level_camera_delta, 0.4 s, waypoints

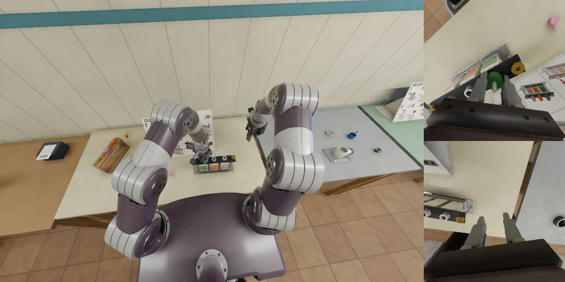R 228 651 472, 0 100 0, 89 0 45, 38. L -52 738 378, 0 100 1, -80 -1 60, 32. Base. Camera 1718, 0 82 57, 100 0 0

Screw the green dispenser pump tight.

R500500500499500500500 L499500499500613501468 B500500500
